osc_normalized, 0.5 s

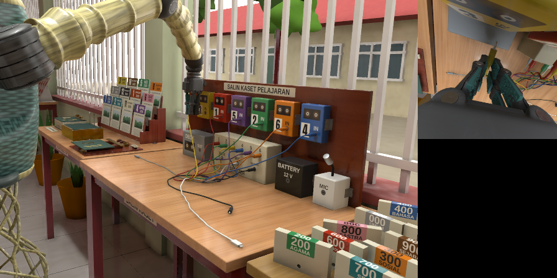R 944 36 230, -2 1 -100, -25 -97 -1, 10. Base. Camera -325 -1123 425, 76 63 -18, 64 -76 3

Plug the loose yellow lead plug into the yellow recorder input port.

[0.028, -0.006, -0.005, 0.000, 0.000, 0.000, 1.00, 0.000, 0.000, 0.000]
